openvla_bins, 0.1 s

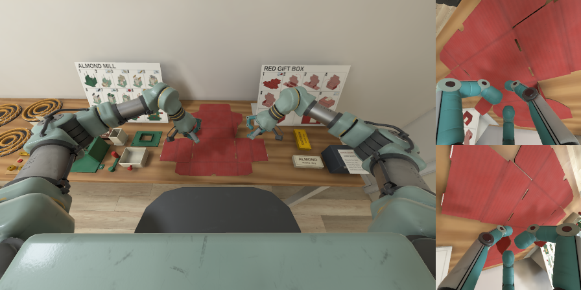R 148 -47 685, -50 49 71, -87 -29 -41, 9, tips 0 0 146, 17 9 109, -16 9 109. L -100 -31 668, 32 54 78, -95 19 27, 10, tips 0 1 147, 16 -9 109, -17 -9 109. Base. Head 0 55. Camera 617, 0 -57 -82

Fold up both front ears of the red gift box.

128 128 128 128 128 128 17 128 128 128 128 128 128 128 128 128 111 129 129 129 134 124 18 128 128 128 128 128 128 128 128 128 128 128 128 128 128
